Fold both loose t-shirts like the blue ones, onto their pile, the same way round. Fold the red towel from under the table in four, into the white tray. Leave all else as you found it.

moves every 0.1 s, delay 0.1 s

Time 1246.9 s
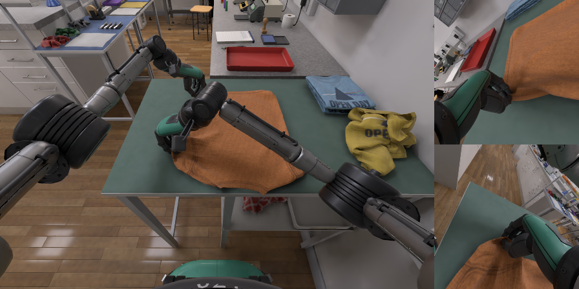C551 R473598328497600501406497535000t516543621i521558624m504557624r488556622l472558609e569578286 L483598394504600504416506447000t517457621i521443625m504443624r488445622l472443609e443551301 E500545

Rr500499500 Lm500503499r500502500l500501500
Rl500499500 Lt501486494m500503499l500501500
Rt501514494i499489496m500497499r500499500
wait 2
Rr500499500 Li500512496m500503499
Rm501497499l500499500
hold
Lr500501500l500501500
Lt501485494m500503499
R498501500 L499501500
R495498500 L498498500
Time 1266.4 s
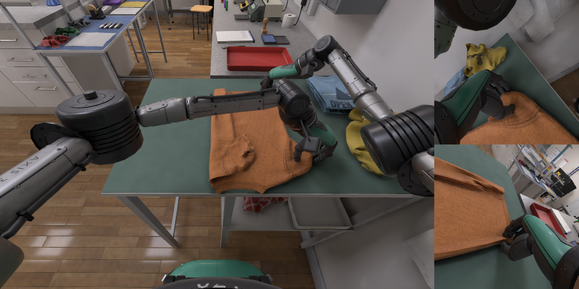C551 R555598393494600504417493556014t516538621i521563624m504571624r487567622l473570610e580553297 L566598322503600501400503496034t515479624i521430625m504429625r487431622l472429610e460548301 E500545

Rt499496502i500500501 Lt500501500i500501500m500502500r500500499l500500499
Rt499495502i500501501r500497500l500497500 Lt501495499i500504499m500501500r500504500l500504500
Rt499495501i500502501m500498500 Lt501487497i500507498m500503499r500504500l500504500
Rt500496501r500498500l500498500 Lt500499500i500499500m500499500r500499500l500499500
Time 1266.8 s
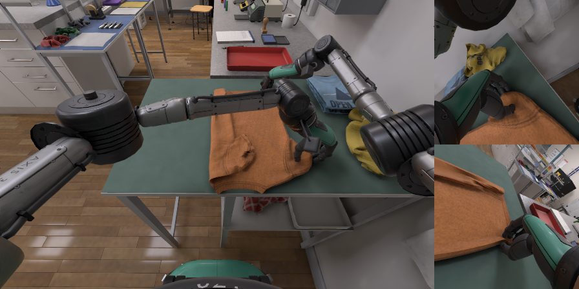C551 R555598393494600504417493556016t516535623i521563624m504569625r487564622l472566610e580553297 L566598322503600501400503496033t515479624i521432625m504431625r487432621l472431609e460548301 E500545

Rt500497501r500498500 Lt500495500i500501500m500501500r500502500l500502500
Lt501491499i500503500m500502500r500502500l500502500
Rt500497501 Lt501488498i500506499m500504500
Rt500498500 Lt501486497i500506499m500505499r500503500l500503500
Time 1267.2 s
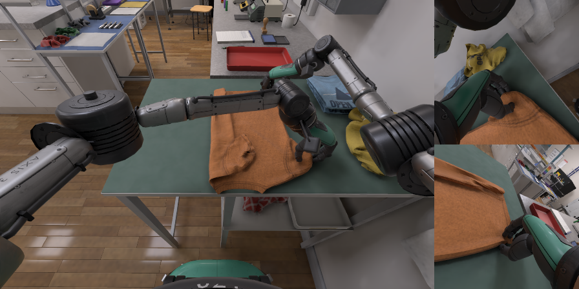C551 R555597393494600504417493556020t515532623i521564625m504569625r487562622l472564610e580553297 L566598322503600501400503496026t515474624i521436625m504432625r487435622l472433609e460548301 E500545

L501502500t501489497i500505499m500504499r500503500l500503500
Rt500500501i500499500m500498500 Li500504499m500504499r500504500l500504500
Rt500505499i500497500m500496500 Lt500496499
Rt501511497i500494499m500495500 Lt500498500i500501500r500503500l500502500
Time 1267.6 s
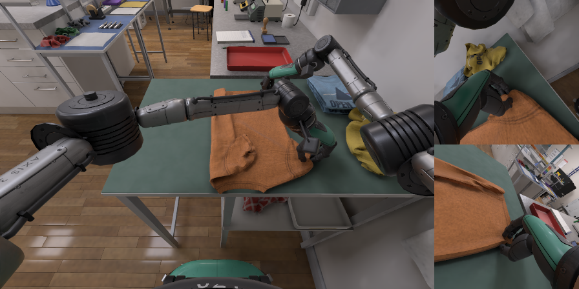C551 R555597393494600504417493556020t515531623i521564625m504569625r487562622l472564610e580553297 L566598322503600501400503496008t516463621i521442623m504437624r487439622l472437609e460548301 E500545

Rt501513496i500493498m500494499r500499500l500499500 Lt500500501m500501501l500502500
Rt501510497m500494499r500498500l500498500 Lt500498500r500502500
Ri500496499m500494499 Li500502500m500502500l500502500
Rt501506498i499496499m500494499r500498500l500498500 Lt500495499i500503500m500503500r500502500l500502500
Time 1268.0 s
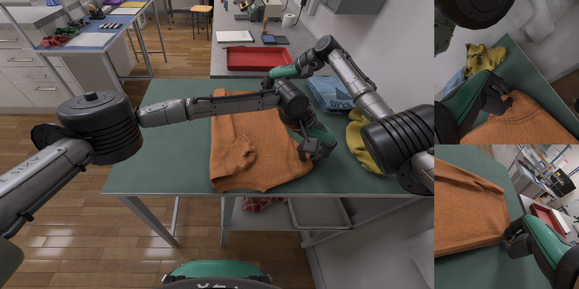C551 R555597393494600504417493556004t516542621i521558623m504566625r487561622l472563610e580553297 L566598322504600501400504496007t516463622i521443623m504439624r487442622l472440609e460548301 E500545

Rt501509497i499494499m500494499r500498500 Lt501491497i500505499m500503499
Ri499494498m500494498l500498500 Lt501488496i500506498m500504499r500502500l500502500
Rt501510496i500492498m500494499r500498500 Lt501488496i499506498m500504499r500502500
Rt501511495m500494498r500498500l500498500 L501501500t501488496i499507498r500502500
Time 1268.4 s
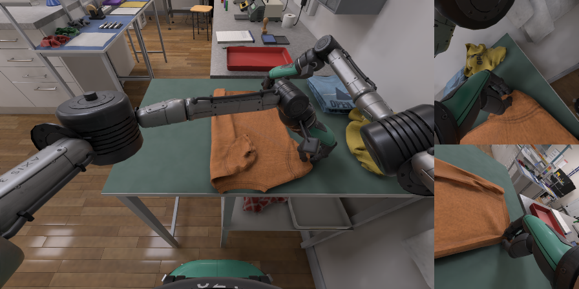C551 R555597393494600504417493556001t516544621i520558624m504563624r487559622l472561610e580553297 L566598322504600501400504496002t516460622i521445623m504442624r487444622l472442609e460548301 E500545

R502503499 Lt501486495i499508498m501504499r500502500l500502500
Ri499491497m501496499r500498500l500498500 Li500509497r500502500
Rt502510496 Lt501485494i500510497m500504499r500502500l500502500
Rm500496500 Lt501484494m500504499r500502500l500502500
Rt502511496i500490497l500499500 Li499511496r500502500
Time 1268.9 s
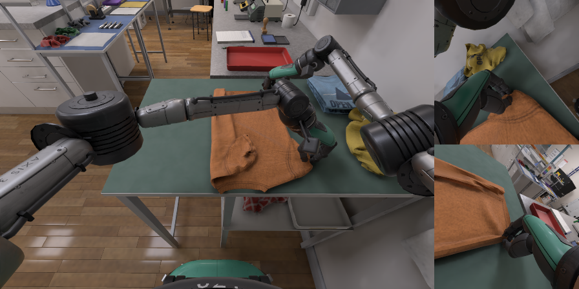C551 R555598393494600504417493556000t515545621i520558625m504559624r487556622l472558610e580553297 L566598322504600501400504496000t516460622i521446625m504445624r487447622l472446609e460548301 E500545

Rm500496499r500499500 Lm500505499r500502500l500502500
Rt502512495i500489496r500498500l500499500 Lt502483493m500505498
Rm501495499l500498500 Li499512496r500502500
Ll500501500
Ri499489496
Lt502482493i499512495m500505498l500501500
R501504499t502513495
Rr500499500 Lr500501499
Ri499488496 Li499513495m501505498l500501500
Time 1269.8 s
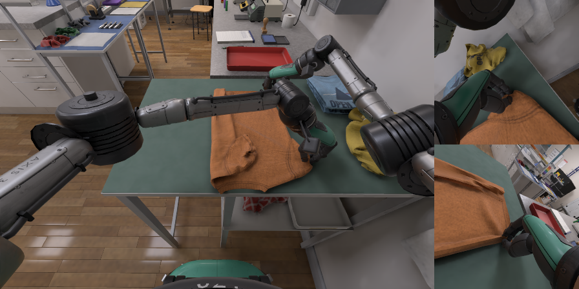C551 R555597393494600504417493556000t516545621i521558625m505558624r487554622l472555610e580553297 L566598322504600501400504496000t516460623i521446625m503446624r487451622l472448609e460548301 E500545

Rm500495498 Lt502481493
R501503499t502513494l500499500 Lr500501500
R500500499t502514494i499487495m500494498r500499500 L500498501m500506498
R499497499 L500494500t502481492l501501500
R499493500 L500491500i498514495r500501500
R499491500 L499490500t502481492m501506497r500501500l500501500
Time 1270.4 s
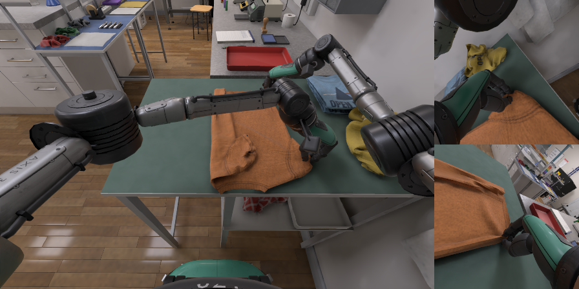C551 R555597392494600504417493556000t516545622i521557626m504556624r487553622l472554610e580553297 L566597321504600500400504496000t515459623i522446626m503447625r487451622l472449609e459547301 E500545

Li498514494l500501500
R499498500r500499500 Li498514494m501506497r500501500
L500500500
hold
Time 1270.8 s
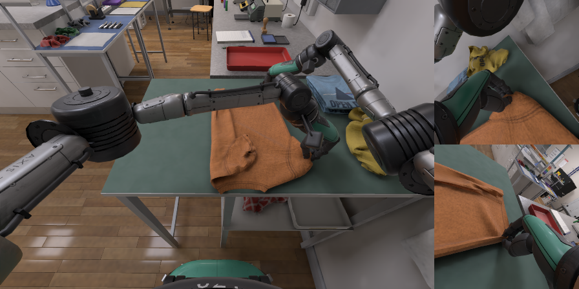C551 R555595393494600503417493556000t516545622i521557626m504556624r487552622l472554610e580552297 L566594321504600501400504496000t515458623i523447626m504447625r487452622l473451610e459546301 E500545

hold
R499498499 L497493500
R498497499 L495488500
R497497500 L494487499
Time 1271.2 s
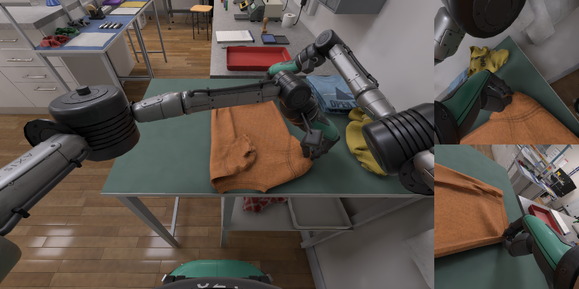C551 R554594392494600504417493556000t516545622i521557626m504555624r487551622l472554610e580552297 L565592322504600501400504496000t515458623i523447626m504447625r487453622l473451609e458546301 E500545

R496496500 L492489499
R495496500l500499500 L491490500
R495496500 L490491500
R494496500 L488491500
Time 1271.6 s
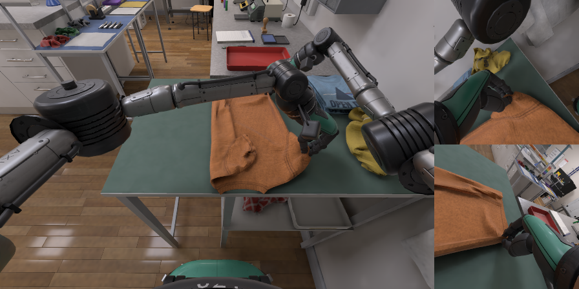C551 R552593393494600503417493556000t516545622i521557626m504555624r487551622l472554610e580552297 L562588321504600501400504496000t515458623i523447626m504447625r487453622l473451609e455544302 E500545

R493496500 L486492500
R492497500 L486492500
R492497500 L485492500
R492497499 L484494500e485495501
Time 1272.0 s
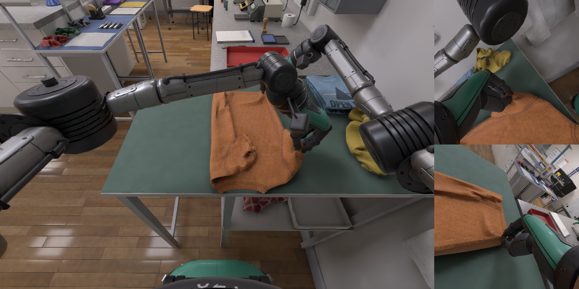C551 R549591393494600503417494556000t516545622i521557626m504555624r487551622l472553610e579552298 L555584322504600501400504496000t515458623i523447626m504447625r487453622l473451609e448543302 E500545

R491497499 L483495500
R491498500 L483495500
R491498500 L483496500
R491499500 L482498500
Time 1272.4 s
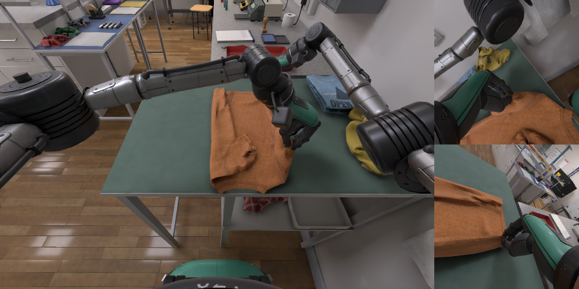C551 R545590393494600503417493556000t516545622i521557626m504555624r487551622l472553610e578552298 L547582322504600501400504496000t515458623i523447626m504447625r487453622l473451609e440542302 E500545

R490500500 L482498499
R490500500 L482498499
R491500500 L482499500
R491500500 L482501500
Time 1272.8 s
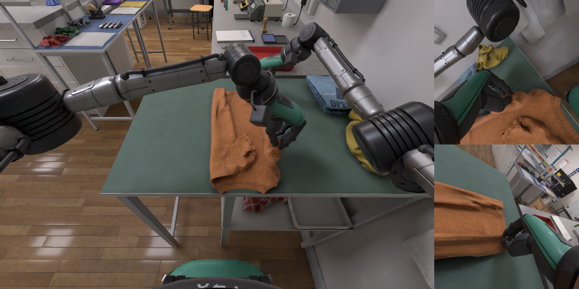C551 R541590393495600503417494556000t516545622i521557626m504555624r487551622l472553610e577553298 L540581321504600501400504496000t515458623i523447626m504447625r487453622l473451609e435542301 E500545

R491500500 L482502500
R491501500 L483502500
R492501500 L484503500e487498496
R492502500 L485504500
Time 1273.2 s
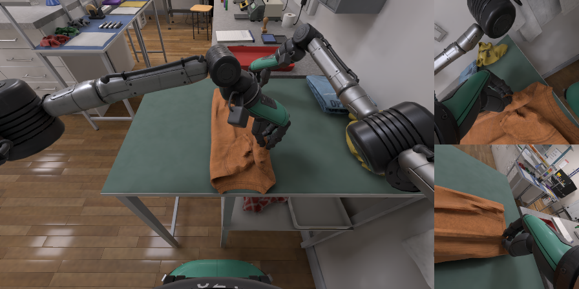C551 R538591393494600503417494556000t516545622i521557626m504555624r487551622l472553610e575553298 L533582321504600501400504496000t515458623i523447626m504447625r487453622l473451609e428543299 E500545

R493502499 L486505500
R494503499 L487506499
R494503500 L488506500
R494503500 L489507500
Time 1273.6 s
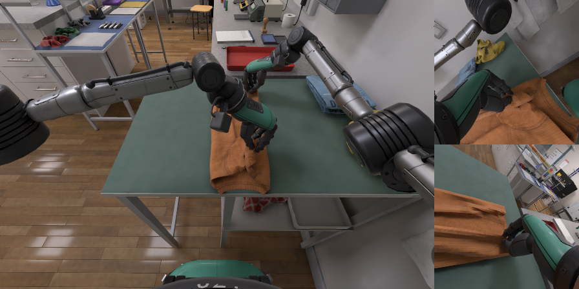C551 R535592393494600503417494556000t516545622i521557626m504555624r487551622l472553610e574553298 L526585322504600501400504496000t515458623i523447626m504447625r487453622l473451609e422544297 E500545

R495503500 L490508500
R496503500 L492508500
R497504500 L494508500
L497505500
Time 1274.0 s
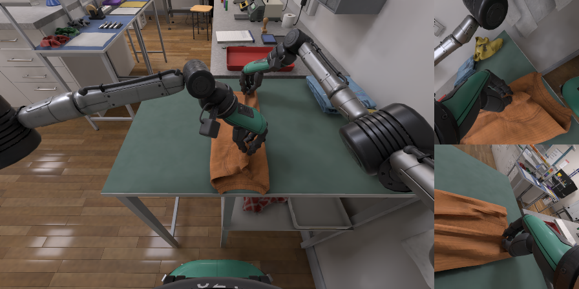C551 R532594393494600503417493556000t516545622i521557626m504555624r487551622l472553610e572554299 L523588322504600501400504496000t515458623i523447626m504447625r487453622l473451609e418545295 E500545

hold
R500499499
hold
R500500500
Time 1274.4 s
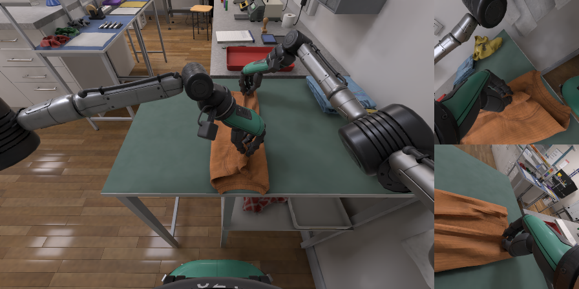C551 R532594393494600503417493556000t516545622i521557626m504555624r487551622l472553610e572554299 L522589322504600501400504496000t515458623i523447626m504447625r487453622l473451609e418546295 E500545

hold
hold
hold
R499502499 L500503499
R499504499 L501507499
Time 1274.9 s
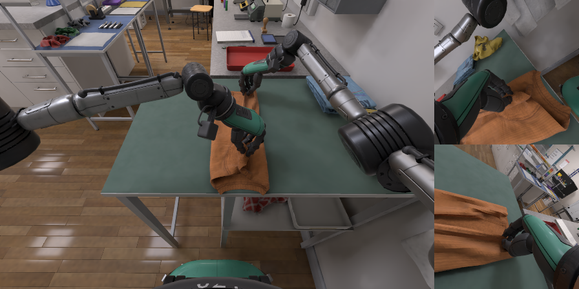C551 R532594393494600503417493556000t516545622i521557626m504555624r487551622l472553610e572554299 L522589322504600501400504496000t515458623i523447626m504447625r487453622l473451609e418546295 E500545

R499505500 L502508500
R499504500 L502508500
R499502500
hold
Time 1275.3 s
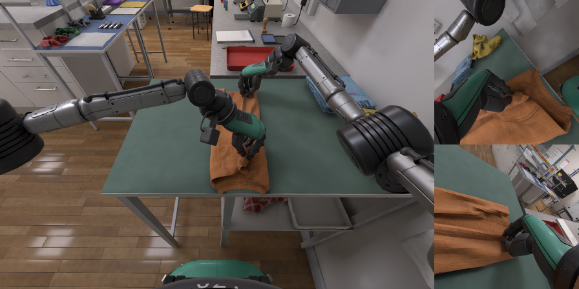C551 R532596393494600503417494556000t516545622i521557626m504555624r487551622l472553610e571555298 L523593322504600500400504496000t515458623i523447626m504447625r487453622l473451609e418547295 E500545

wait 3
Rt501507497i499492497m500500499r500504500l500504500 Lt502489495i497507496m500502498r500496500l499496500
Rt500493501i500502499m500506501r500507499l500507500 Lt500503500i499495500m500493500r500487501l499487501
Rt499483503i500508500m500510502r500511500l500511500 Lt500513501i499486500m500489500r500484501l499485500
Rt500482503i500509500m500511502r501508499l500511500 Lt500516502m500488501r501490499l500485500
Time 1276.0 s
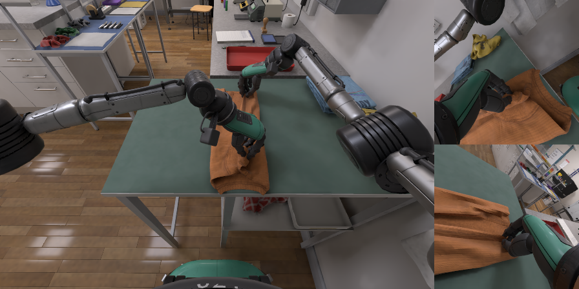C551 R532596393494600503417493556001t515542622i521558625m504558624r487556621l472558610e571555298 L523593322504600501400504496001t515459623i521444626m504443625r487445622l472443610e418548295 E500545

Rm500506501r500509500 Lr501492499l501492499
Ri500503500l500505500 Lt500505500i500498499m500497500l501495499
Rt500497500 Lt500501500r500496500
Ll500499500
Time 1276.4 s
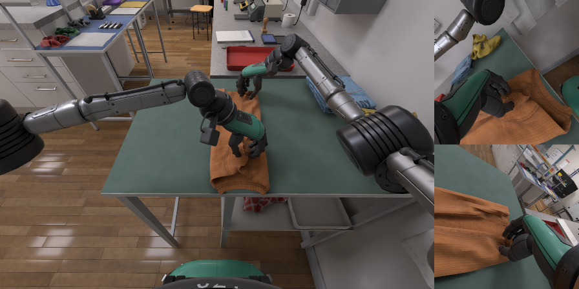C551 R532596393494600503417493556024t515528624i521567625m504567626r487566621l472568610e571555298 L523593322504600501400504496025t515473624i521433625m504433625r488435621l472432609e418548295 E500545

R500499500 L498500500
R500498500t499498500m500501499r500501500l500501500 L496499500i500500501
R498498499m500501500 L493499500
R497498499t500499500 L492499499
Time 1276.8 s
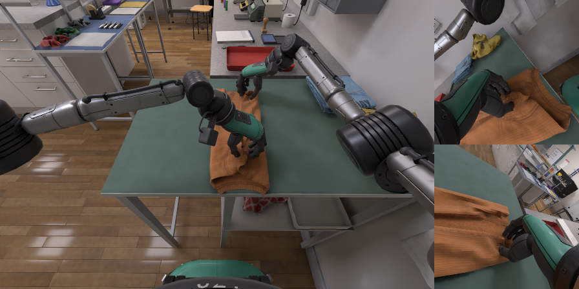C551 R531596393494600503417494556025t515526624i521567625m504567625r487567621l472569610e571555299 L522593322504600501400504496024t515473624i521434625m504434625r488433621l472431609e417548294 E500545

R496498500t500501500 L491499499
R496498500t500501500 L491499500
R496498500 L491499500
R496498500t500498500i500502500m500502500r500502500l500502500 L491499500t500502500i500498500m500498500r500498500l500498500
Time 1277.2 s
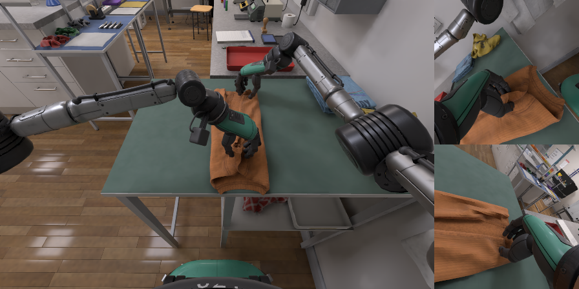C551 R530595393494600503417493556026t515526624i521567625m504568626r487568621l472570610e571554299 L518592322504600501400504496024t515473624i521434626m504434625r488433621l472431609e414548293 E500545

R496496499 L492498499
R497494498i500502500 L492496500
R498494498 L491495500
R497494498 L492495500
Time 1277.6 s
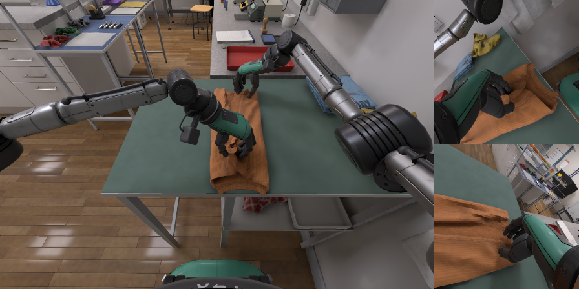C551 R528593392494600503417493556030t515524624i521569625m504570626r487570621l472571610e571554299 L514591322504600501400504496028t515475624i521432626m504432625r488431621l472429609e410547291 E500545

R497494498 L492495500
R498493497t500497500i500503500m500503500r500503500l500503500e507500499 L491494499t500502500i500498500m500498500r500498500l500498500e492494495
R503488489501503501500e521508492 L488491498500496499500t500504500i500496500m500496500r500496500l500496500e487492493
R509483480502505502500 L484486498500491498500
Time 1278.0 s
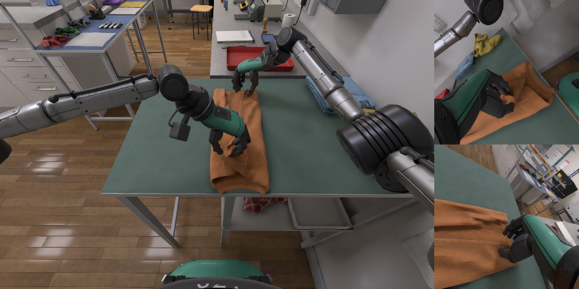C551 R527591391495600503417494556031t515524624i521570625m504570626r487571621l472572610e572554298 L510589321504600501400504496029t515475624i521431626m504431625r488431621l472429609e408546289 E500545

R511481475502506502500 L483484496500490498500
R511482474501506502500 L483484496500490498500
R510482475501506502500 L483484497500489498500
R510482475501506502500 L483484498500489498500
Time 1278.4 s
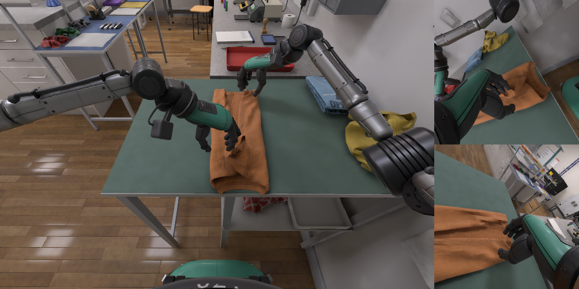C551 R531584382493599507423490562036t515522624i521572625m504572626r487573621l472574610e586561291 L503583321507600502402507482036t514479624i521428626m504428625r488427621l472425609e400543284 E500545

R511482475501506502500 L483484498501490498500
R511483477500506502500 L484485497501491498500
R506489486 L490491497500494499500
R502496495500501500500
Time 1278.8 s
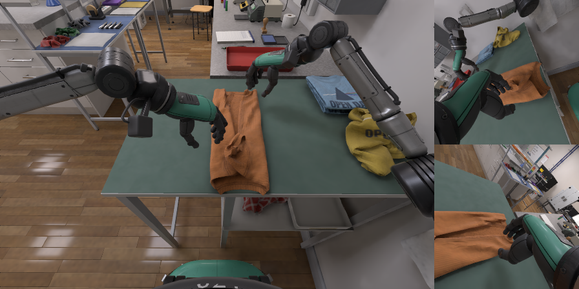C551 R536576371490599510430486570036t515522624i521572625m504573626r487573621l472574610e597564283 L495576319510599504407511466036t514479624i521428626m504428625r488427621l472425609e392539276 E500545

R500500500 L500500501
hold
hold
hold
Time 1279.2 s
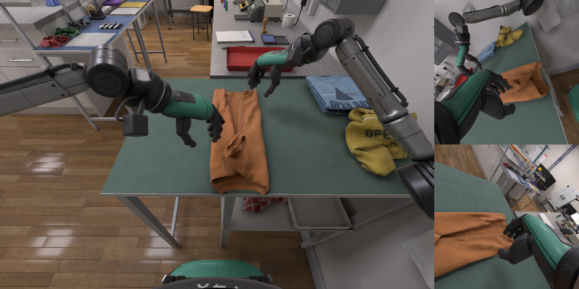C551 R537575370491599510430486570036t515522624i521572625m504573626r487573621l472574610e597564283 L495576319510599504407511465036t514479624i521428626m504428625r488427621l472425609e392539276 E500545

R500496500 L500497499
R500488500e496493499 L500489499e503506498
R500480500e493485498 L500480500e506507496
R499475499e493479497 L500476500501500500500e507502495
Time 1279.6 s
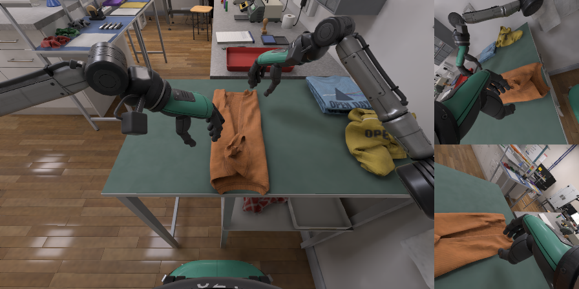C550 R537574371490599510430486570036t515522624i521572625m504573626r487573621l472574610e596563284 L495575320510599504407511465036t514479624i521428626m504428625r488427621l472425609e393543276 E500545

R500477498e493480497 L500477499e508500496
R500480500e493482497 L500479499e508499496
R500487501e493484496 L500486501e507499495
Re495493497 L500495502499500500500e507505496
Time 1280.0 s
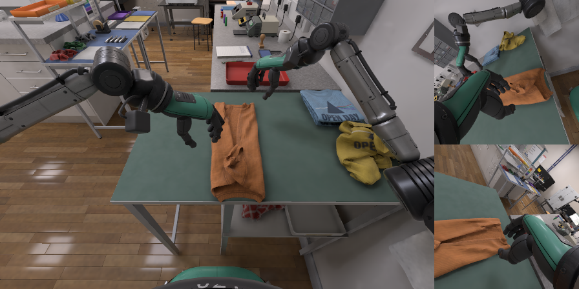C549 R536574374490599510430486570036t515522624i521572625m504573626r487573621l472574610e593566287 L495575323510599505407511466036t514479624i521428626m504428625r488427621l472425609e396552278 E500545

Le504507498
hold
hold
hold
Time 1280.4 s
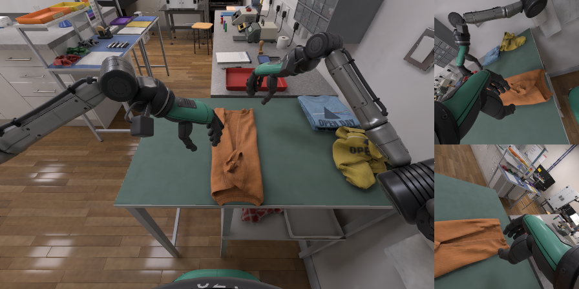C548 R536577375490599510430486570036t515522624i521572625m504573626r487573621l472574610e592568287 L495578324510599504407510465036t514479624i521428626m504428625r488427621l472425609e397558277 E500545

L500499499
Re489509501
R499499500e477517501
Re471519501
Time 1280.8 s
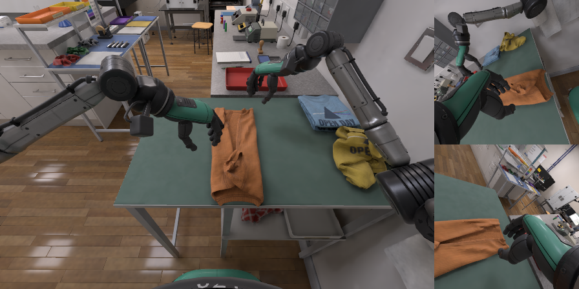C548 R537577375490599510430486570036t515522624i521572625m504573626r487573621l472574610e590569287 L495577324510599504407510465036t514479624i521428626m504428625r488427621l472425609e397558278 E500545

Re469517501
Re467515501
Re465512501
Re464509501
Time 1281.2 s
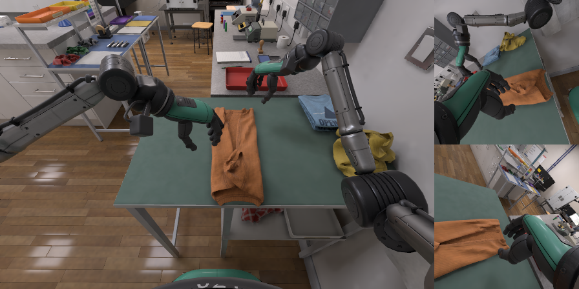C548 R536577375490599510430486570036t515522624i521572625m504573626r487573621l472574610e577577287 L495577324510599504407510465036t514479624i521428626m504428625r488427621l472425609e397557277 E500545

Re471505501
hold
hold
hold
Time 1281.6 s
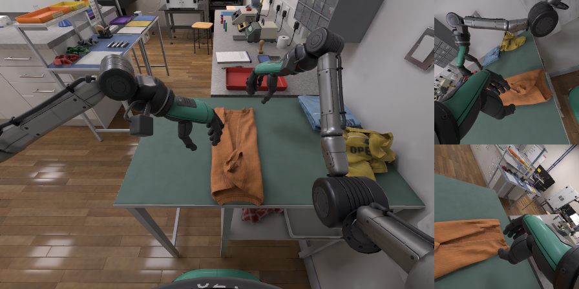C548 R536577375490599510430486570036t515522624i521572625m504573626r487573621l472574610e566579287 L495577324510599504407511465036t514479624i521428626m504428625r488427621l472425609e398557278 E500545

R499505482500501500500t500498500i500502500m500502500r500502500l500503500e513512488 L502505497500497500500t501502500i500498500m500498500r500498500l500498500
R497511464499502500500e526522475 L502511494500495500500
R497514456499503499500e522524469 L502513492500494501500
R497513456499503499500 L502513492500493501500t500501500
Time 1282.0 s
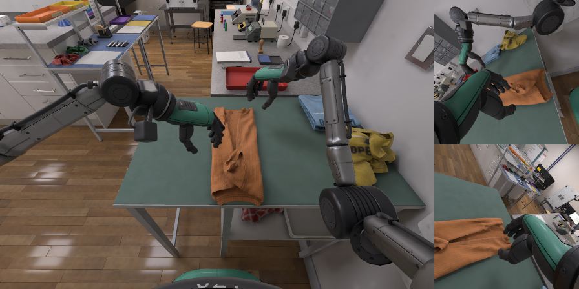C548 R536579368491599510431487571038t515520624i521574625m504574626r487574622l472577610e571584282 L496579323510599504408511462039t515480624i521426626m504426625r488426621l472424609e397558276 E500545

R496514457498502500500 L502513492500493500500
R496515458498502500500 L502514493499493500500
R496514458499503499500 L503514493499493501500
R496514458499503499500 L503514493500494501500
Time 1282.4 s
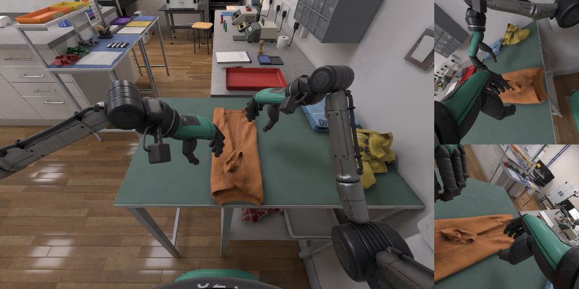C548 R535586349492599509434488574039t514520624i521574625m504574626r487575622l472577610e575594268 L496586320508600504413509452040t515481624i521426626m504426625r488425621l472423609e396560274 E500545

R498515461498501499500 L504514492500495501500
R499515465 L506515492500496501500
R499515468498500499500e501509469 L507515492500497501500
R499515469498500499500 L506515492499497501500
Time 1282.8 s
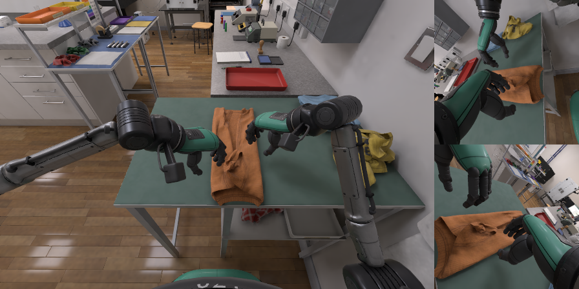C548 R534592332494599508436490576039t514520624i521574625m504574626r487575622l472577610e577600252 L498592317507600505417508445040t515481624i521426626m504426625r488425621l472423609e397564273 E500545

R499516469498500499500 L506515492499496501500
R500516468498500499500 L507515492500496501500
R500515468498500499500 L507515492500497501500
R499514471498500499500 L506514492499497500500
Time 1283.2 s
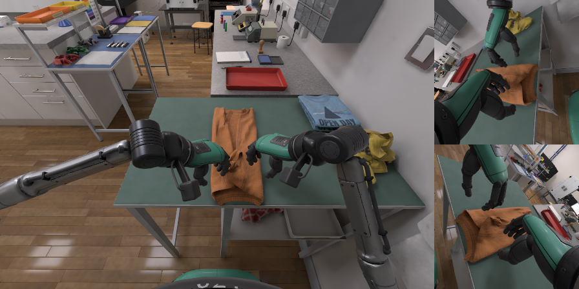C548 R534599318495600506436493576039t514520624i521574625m504574626r487575622l472577610e579602237 L501599313505600504420506441040t515481624i521426626m504426625r488425621l472423609e399568272 E500545

R499509482 L503508495
hold
hold
L500500501
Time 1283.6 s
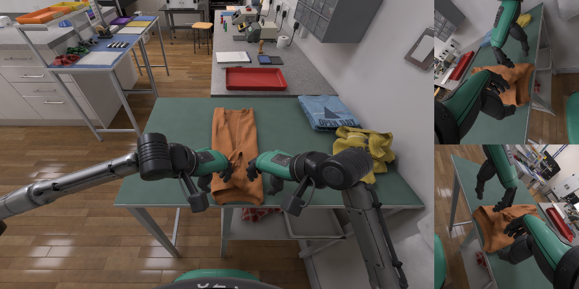C548 R533603310496600504436494577039t514520624i521574625m504574626r487575622l472577610e580602227 L503603311505600503421506439040t515481624i521426626m504426625r488425621l472423609e400570272 E500545

hold
R500499499
R500503499500497500500 L500503500
R501510500500494500500 L499510501
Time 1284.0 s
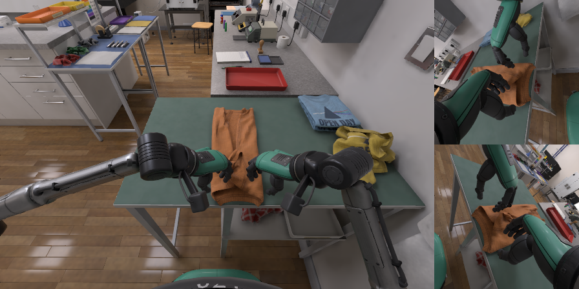C548 R533603310496600504436495577039t514520624i521574625m504574626r487575622l472577610e580602227 L503603311505600503421506439040t515481624i521426626m504426625r488425621l472423609e400570272 E500545

R502514500500492500500 L498514501501500500500
R502515499501491501500 L498515501
R501515499501491501500e503498493 L498515501
R501515499500491501500 L498515501500500499500
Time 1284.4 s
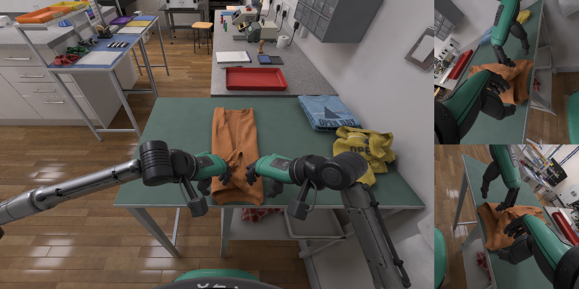C548 R534608310496600504428494569039t514520624i521574625m504574626r487575622l472577610e583601225 L502608312505600504421506439040t515481624i521426626m504426625r488425621l472423609e400571270 E500545

R501512500500493501500 L498512501
L499506501
hold
hold
